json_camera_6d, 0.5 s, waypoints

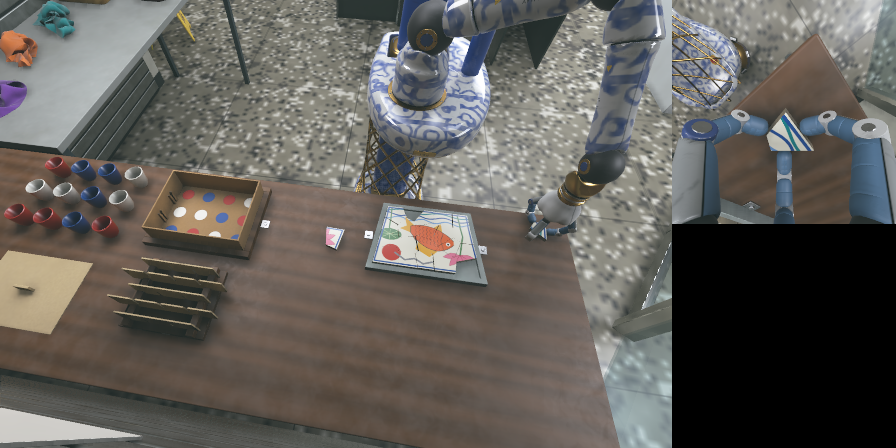R 536 17 873, 0 54 84, 18 83 -53, 39, tips 0 -28 132, 24 14 133, -24 14 133. Base. Camera 753, 0 -53 -85
{"arm": {"position": [0.536, 0.017, 0.873], "rotation": [0.983, -0.153, 0.100, 0.182, 0.831, -0.526], "gripper": 0.039, "thumb": [0.000, -0.028, 0.132], "index": [0.024, 0.014, 0.133], "middle": [-0.024, 0.014, 0.133]}, "base": [0.000, 0.000, 0.000]}

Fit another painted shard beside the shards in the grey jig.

{"arm": {"position": [0.535, 0.017, 0.872], "rotation": [0.983, -0.149, 0.105, 0.182, 0.828, -0.530], "gripper": 0.027, "thumb": [0.000, -0.023, 0.132], "index": [0.019, 0.011, 0.133], "middle": [-0.020, 0.011, 0.133]}, "base": [0.001, 0.000, 0.000]}
